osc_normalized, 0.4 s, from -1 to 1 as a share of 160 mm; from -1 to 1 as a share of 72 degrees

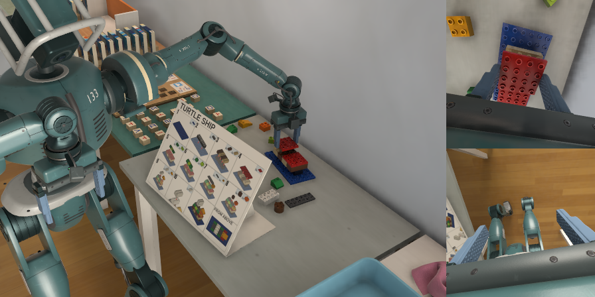R 330 -124 1112, 0 0 -100, 0 -100 0, 110. L 226 699 840, 0 0 -100, 35 94 0, 63. Base. Camera 1105 -446 1795, -59 57 -57, 69 73 1

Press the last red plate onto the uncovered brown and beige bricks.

[0.000, 0.000, 0.000, 0.000, 0.000, 0.000, -1.00, 0.007, 0.000, -0.024, 0.002, -0.001, -0.003, 0.09, 0.000, 0.000, 0.000]
